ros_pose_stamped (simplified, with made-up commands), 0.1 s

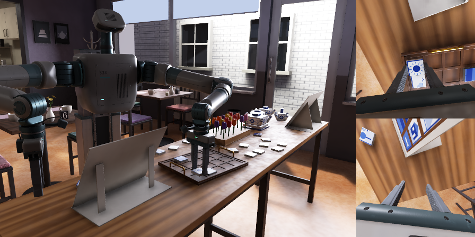R 542 -453 868, 0 0 -100, 97 -24 0, 68. L 601 167 787, 0 0 -100, -100 -5 0, 51. Base. Camera 1429 -588 1276, -77 59 -23, 61 80 1
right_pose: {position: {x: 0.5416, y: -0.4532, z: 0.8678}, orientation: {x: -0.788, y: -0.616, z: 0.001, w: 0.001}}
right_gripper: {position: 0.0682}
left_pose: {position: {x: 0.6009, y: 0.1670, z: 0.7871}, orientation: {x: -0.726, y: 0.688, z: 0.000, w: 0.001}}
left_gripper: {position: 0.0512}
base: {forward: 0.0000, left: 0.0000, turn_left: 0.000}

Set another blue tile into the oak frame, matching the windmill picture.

right_pose: {position: {x: 0.5415, y: -0.4532, z: 0.8678}, orientation: {x: -0.788, y: -0.616, z: 0.001, w: 0.001}}
left_pose: {position: {x: 0.5977, y: 0.1648, z: 0.7746}, orientation: {x: -0.725, y: 0.687, z: -0.017, w: 0.058}}
left_gripper: {position: 0.0422}
base: {forward: 0.0000, left: -0.0001, turn_left: 0.000}
